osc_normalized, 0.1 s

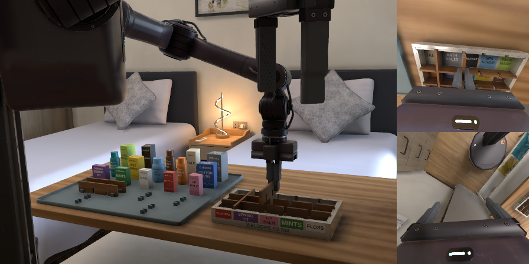R 290 -385 404, 0 0 -100, 0 100 0, 110. L 516 246 78, -4 -4 -100, 78 -62 0, 5. Base. Camera 105 -828 448, 19 96 -19, 98 -20 -4

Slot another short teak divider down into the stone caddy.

[0.000, 0.000, 0.000, 0.000, 0.000, 0.000, -1.00, -0.002, 0.001, -0.015, 0.000, 0.000, 0.000, 1.00, 0.000, 0.000, 0.000]
